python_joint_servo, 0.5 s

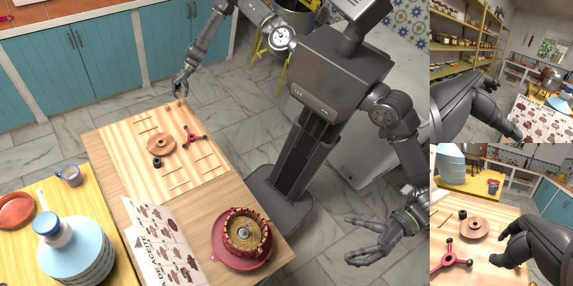R joints 53 109 -104 108 45 6 77, 319 -504 985, 19 40 -90, 90 -44 0, 17, tips 12 19 105, 13 60 106, 6 36 62, -8 34 56, -18 33 50. L joints -1 53 31 125 71 -61 64, 485 344 1277, 49 -73 -49, -86 -49 -12, 81, tips 13 10 103, 18 -89 104, 3 -89 105, -11 -90 102, -24 -88 86. Torso joints 867. Base. Camera 907 260 1960, -44 -39 -81, -73 68 6
right.servo_j([0.928, 1.897, -1.819, 1.877, 0.777, 0.103, 1.345])
right.gripper.move(0.017)
right.move_thumb(0.012, 0.019, 0.105)
right.move_index(0.013, 0.060, 0.106)
right.move_middle(0.006, 0.036, 0.062)
right.move_ring(-0.008, 0.034, 0.056)
right.move_little(-0.018, 0.033, 0.050)
left.servo_j([-0.014, 0.918, 0.546, 2.180, 1.233, -1.062, 1.121])
left.gripper.move(0.081)
left.move_thumb(0.013, 0.010, 0.103)
left.move_index(0.018, -0.089, 0.104)
left.move_middle(0.003, -0.089, 0.105)
left.move_ring(-0.011, -0.090, 0.102)
left.move_little(-0.024, -0.088, 0.086)
torso.move(0.867)
base.move(0.000, 0.000, 0.000)

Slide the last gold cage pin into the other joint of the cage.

right.servo_j([0.748, 1.863, -1.872, 1.520, 0.789, 0.447, 1.472])
right.move_thumb(0.013, 0.019, 0.105)
